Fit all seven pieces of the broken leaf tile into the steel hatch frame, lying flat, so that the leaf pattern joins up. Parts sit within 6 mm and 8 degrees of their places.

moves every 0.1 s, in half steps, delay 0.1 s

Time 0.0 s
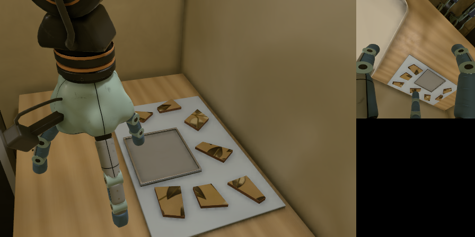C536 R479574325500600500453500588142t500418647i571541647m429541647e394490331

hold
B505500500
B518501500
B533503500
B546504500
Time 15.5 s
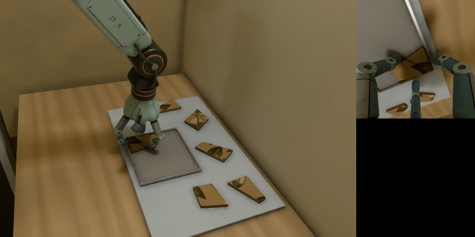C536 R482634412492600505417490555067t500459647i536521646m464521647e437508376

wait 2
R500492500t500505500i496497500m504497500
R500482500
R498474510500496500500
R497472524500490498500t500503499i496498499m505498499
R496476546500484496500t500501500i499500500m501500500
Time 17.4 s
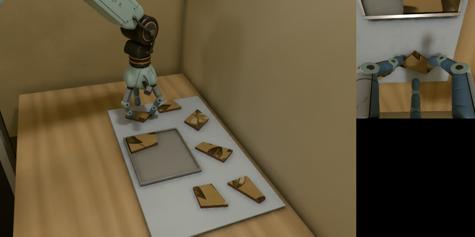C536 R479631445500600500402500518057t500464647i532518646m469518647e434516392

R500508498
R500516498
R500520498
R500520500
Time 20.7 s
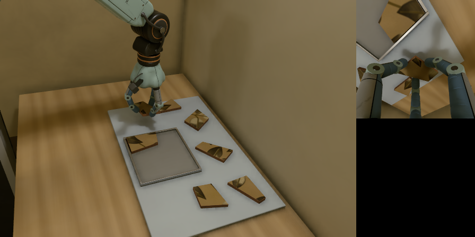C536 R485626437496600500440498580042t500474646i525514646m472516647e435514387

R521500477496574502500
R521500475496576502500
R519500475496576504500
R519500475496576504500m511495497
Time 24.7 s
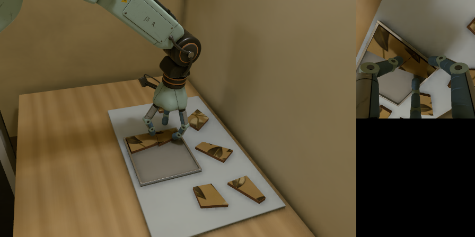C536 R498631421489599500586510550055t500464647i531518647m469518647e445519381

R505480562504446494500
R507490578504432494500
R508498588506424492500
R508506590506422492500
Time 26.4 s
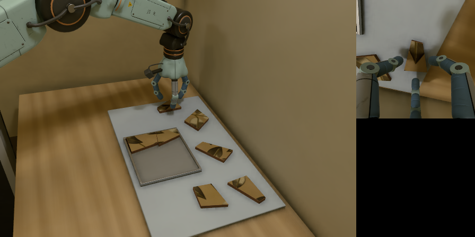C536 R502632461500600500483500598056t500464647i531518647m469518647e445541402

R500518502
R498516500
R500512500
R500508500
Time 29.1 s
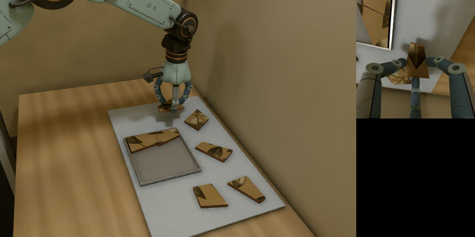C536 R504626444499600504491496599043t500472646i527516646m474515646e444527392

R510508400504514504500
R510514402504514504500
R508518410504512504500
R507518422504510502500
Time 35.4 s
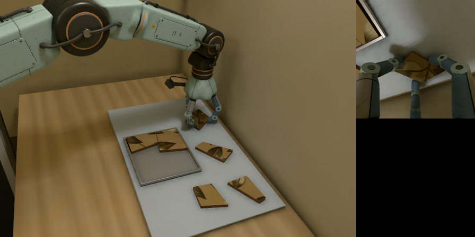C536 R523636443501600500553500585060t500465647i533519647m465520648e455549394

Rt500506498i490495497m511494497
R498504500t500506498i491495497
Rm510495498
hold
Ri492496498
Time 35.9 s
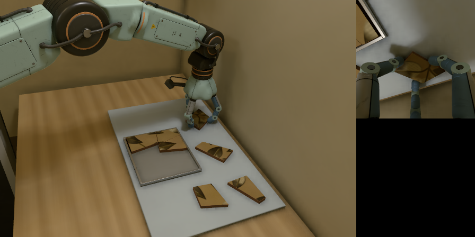C536 R523637443501600500553500585058t500466646i532518646m466519647e455549394

hold
R498496500
R498486500
R498472498i491497498m511495497
R496462496500502500500
R489460486502504502500
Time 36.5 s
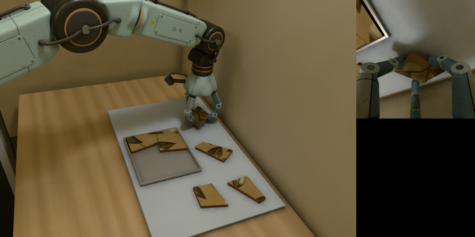C536 R522633443500600500553500585058t500466646i532518646m466519647e454547393

R477466471502508502500
R464476455502512502500
R452486442502516504500
R447494434504518504500
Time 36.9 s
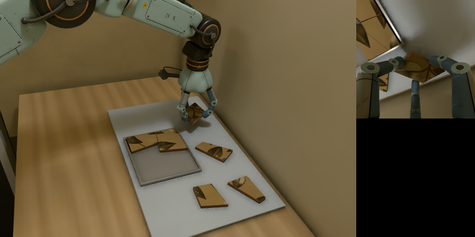C536 R516626435499600501559499581058t500466646i532518646m466519647e451534389

R443498430504520504500
R441500428502520504500
R441502428502520506500m510496498
R441504428502520506500
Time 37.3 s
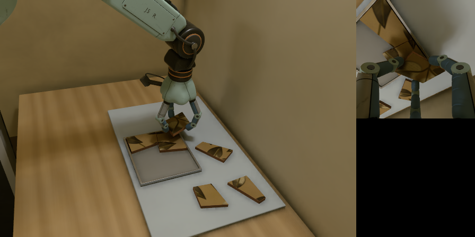C536 R504626420497600504570499571058t500466646i532518646m466519647e444517380

R441510428502520506500
R445514432502518506500
R450518438502516506500
R460516448502514504500
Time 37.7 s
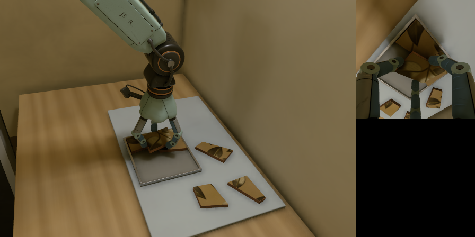C536 R491629405494600507580500560058t500466646i532519646m466519647e439507372

R473512465502510502500
R485506481500504502500
R494502494
R498500498
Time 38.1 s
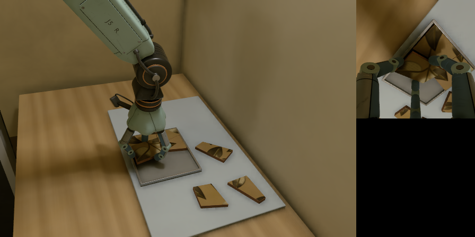C536 R486631398493599509583501555058t500466646i532519646m466519647e437504368

R500500500i490498498m511496497
hold
R500502500
R500508500500502500500
R500512500
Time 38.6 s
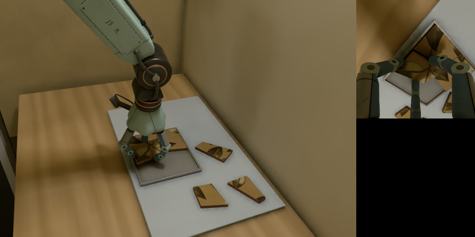C536 R486631398493599508583501555058t500466646i532519646m466519647e437504368

R500512500
R500508500500500498500
R500506500
Rt500504499m511497497
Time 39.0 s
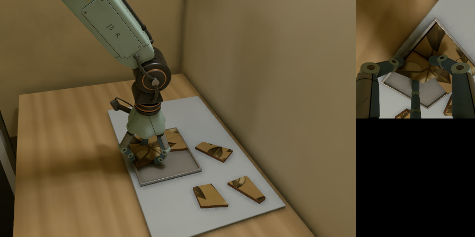C536 R486634398493599508584501555058t500466646i532519646m466519647e438505369

hold
hold
Rt500502500i495498499m506498499
Rt500499500i499500500m500499500
Rt500498500i502501500m498501500
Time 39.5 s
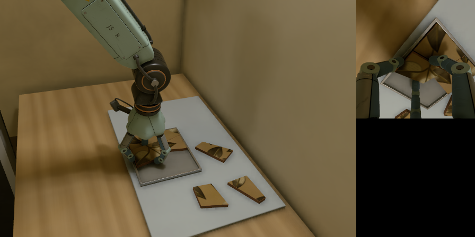C536 R486634398494599508584501555058t500466646i533519646m466520646e438506369

Rt500496500i503502500m496502500
Rt500493500i505503500m496503500
Ri503502500m498502500
Rm500501500
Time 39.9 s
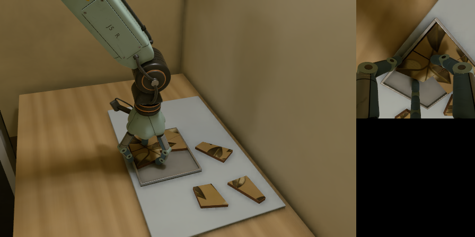C536 R486634398494599509584501555068t500460646i536521647m462522646e438506369

Rm501500500
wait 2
R500492500t500502500i497498500m503498500
R502482498t500506500i492495499m507495499
R510476492498504500500t500502500i497498500m502498500
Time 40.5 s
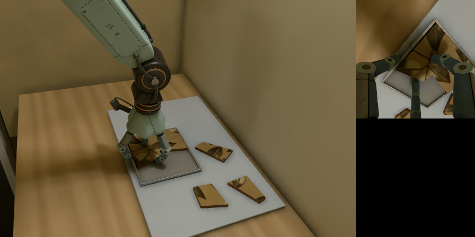C536 R486633398494599509584501555068t500458646i536521647m464521647e438505369

R521474485498512500500t500499500i502501500m499500500
R541476470496522500500
R560480454494530500500
R576488443494538500500m499501500
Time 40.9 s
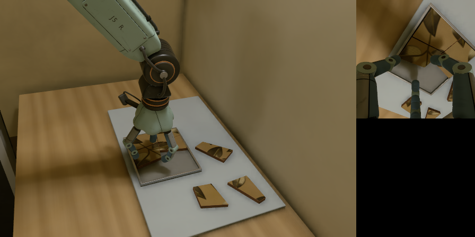C536 R493627393495600507590502544066t500459646i535521646m465520646e437504366

R583498437492544498500
R587508435492546498500
R589514436492546498500
R582518441494542496500
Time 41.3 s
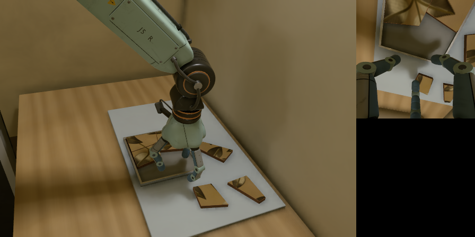C536 R511627380497600503599503513067t500459646i536521646m464521646e445509362

R570520447494538496500
R550516462496528496500
R533510475498518496500
R516504489498508498500
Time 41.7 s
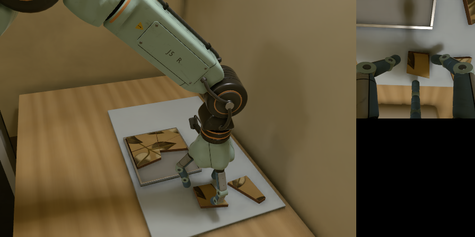C536 R525631370499600500599501488067t500459646i536521646m464521646e454518358

hold
hold
hold
R500508500
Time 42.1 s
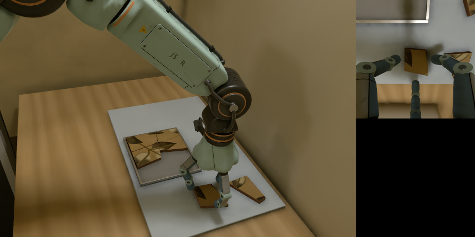C536 R526631369500600500599500486067t500459646i536521646m464521646e455519358

R500516500
R500520500
R500520500
R500516500
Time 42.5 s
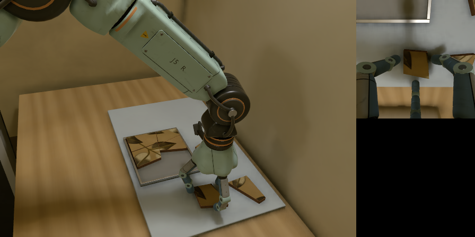C536 R526635369500600500599500486067t500459646i536521646m464521646e456520358

R500512500
R500508500
hold
hold
Rt500511500i490494500m510494500
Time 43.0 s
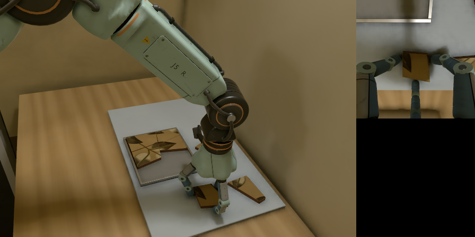C536 R526637369500600500599500486067t500459646i536521646m464521646e457522358

hold
Rt500511500i490494500m510494500
Rt500501500i498499500m501499500
Rt500503498i493496498m506497498
Rt500506498i490494497m509495497
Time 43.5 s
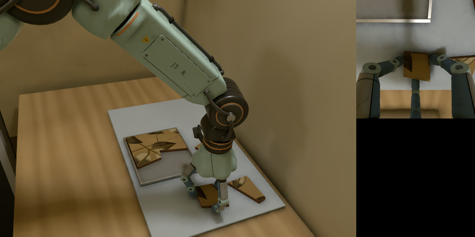C536 R526636369500600500599500486057t500465647i533519647m469518647e457522358

hold
Rt500507498
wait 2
R498492498
R498478500
R500466500500498500500
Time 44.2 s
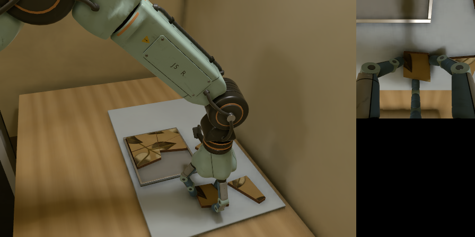C536 R526636369500600500599500486055t500466646i532519647m469518646e456521358

R496462502500494500500
R486464507500482502500
R477470513500466502500
R467482517500452504500
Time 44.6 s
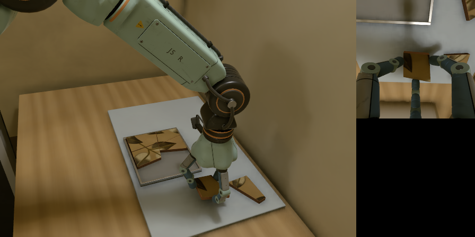C536 R525629369500600500600500492055t500466646i532519647m469518646e453517358

R461492520500442506500
R457498522502438506500
R455498524502436504500
R453500524502434506500
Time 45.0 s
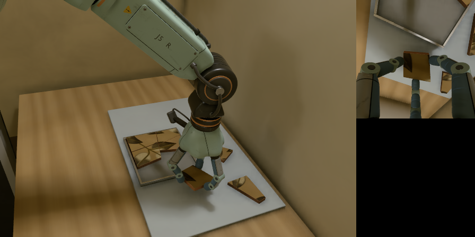C536 R517626373497600500595503532055t500466646i532519647m469518646e449513360

R455500524504434506500
R455502522504434506500
R455502524506434506500
R455506524506434506500
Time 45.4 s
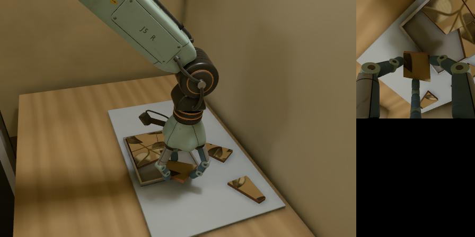C536 R507626378493600499568505573055t500466646i532519647m469518646e445509362

R457512522506436504500
R459516520506440504500
R463518519506448506500
R473516515504462504500
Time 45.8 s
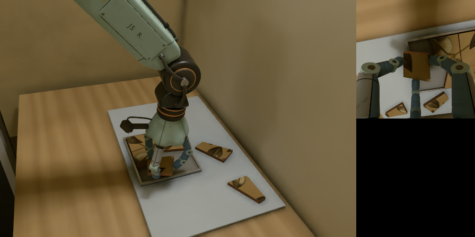C536 R497629383490600500526503596055t500466646i532519647m469518646e442507364

R484512509502476502500
R492504504502488502500
hold
R500500500500500500500
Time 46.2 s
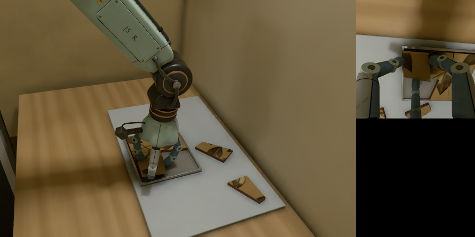C536 R493631386488599499506501600055t500466646i532519647m469518646e442508366

hold
hold
R500504498500500498500
R500510498
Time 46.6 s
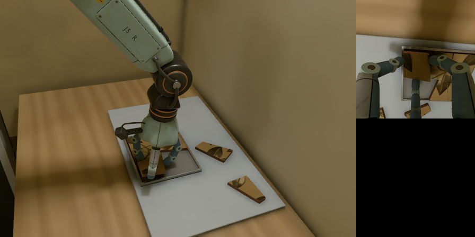C536 R493631386488599499506501600055t500466646i532519647m469518646e442508366

R500512500
R500510500
R500506500
R500504500
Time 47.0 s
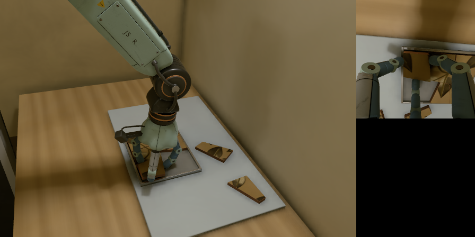C536 R493633386489599499505501600055t500466646i532519647m469518646e443508366

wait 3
Rt500503499i495497499m504498499
Rt500499500i500499500m501500500
Rt500498500i502501500m498501500
Rt500496500i504502500m496502500
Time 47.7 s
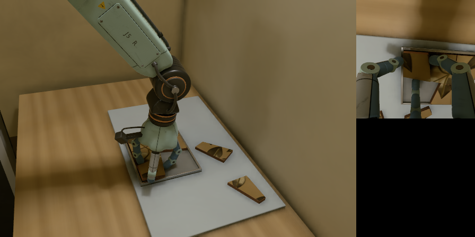C536 R493634386489599499505501600057t500465646i533519647m469518647e443509366

hold
Rt500497500i501501500
Rt500498500i499500500
hold
Rt500499500
hold
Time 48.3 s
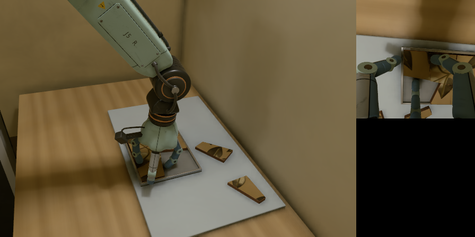C536 R493634386489599499505501600064t500460646i535520647m465520647e443509366

hold
R500492500t500502500i497498499m503498500
R502482500t500506499i493495498m507496498
R510474504500506498500t500501500i498498500m502499500
R524474511498514498500t500505499i494497499m506497499
R545476522496528498500t500499501i502501501m498501501
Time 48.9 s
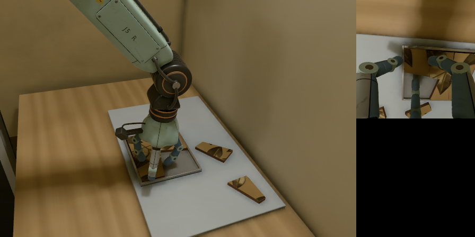C536 R494630386489599500507501600055t500464646i531517646m470517646e441507365

R565480533496542496500
R582490541496552494500i503502501
R592498546496560492500t500499500
R598508546496562492500
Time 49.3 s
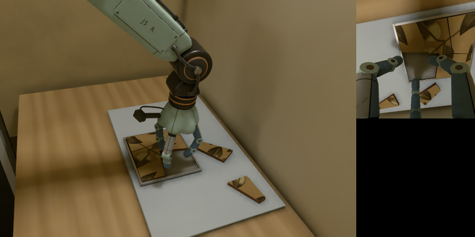C536 R507626392492600499535503594057t500463647i532518647m468518646e446512368

R596514546498562492500
R590518544498558492500
R578520539500550492500
R557516528500536492500
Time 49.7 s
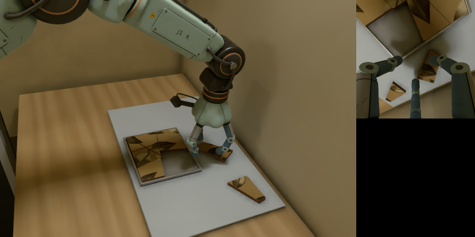C536 R528629402497600499573503568058t500463647i532519647m468518647e456529373

R537512518500524494500
R518506509
R506502502502504498500
hold
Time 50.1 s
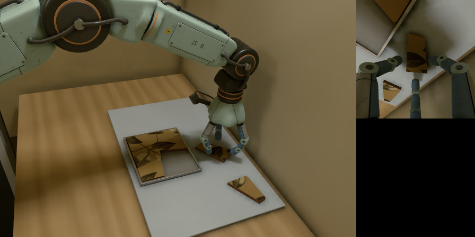C536 R536631406500600499585501553058t500463647i532519647m468518647e461539375

R500500500500500500500
hold
hold
R500508500
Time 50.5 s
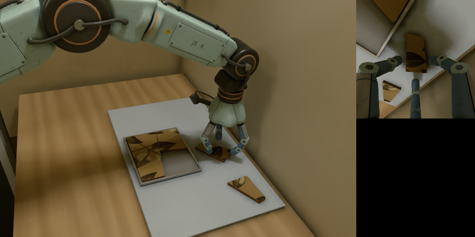C536 R536631407500600500585500552058t500463647i532519647m468518647e461538375

R500516500
R500520500
R502518500
R500514500
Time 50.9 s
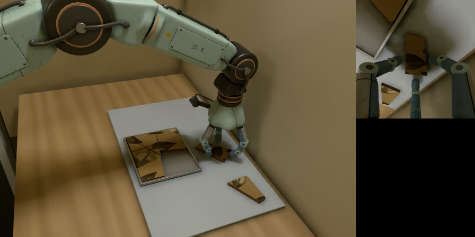C536 R536634407500600500585500552058t500463647i532519647m468518647e461540376

R500510500
R500508500
hold
R500504500
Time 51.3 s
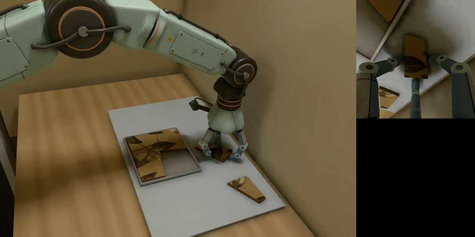C536 R537637407500600500585500552058t500463647i532518647m468518647e462541376

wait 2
Rt500512500i490494500m510494500
hold
Rt500512500i489494500m511494500
Rt500501499i497499499m502499499
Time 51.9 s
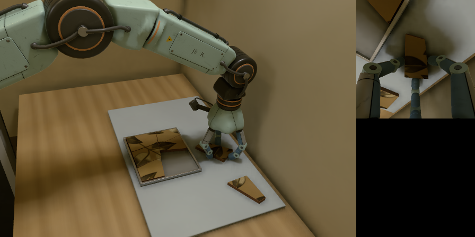C536 R537636407500600500585500552048t500470647i530517647m473516647e462541376

Rt500504498i493496497m506497497
Rt500507497i489494496m509494496
hold
Rm508495497
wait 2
R500492498
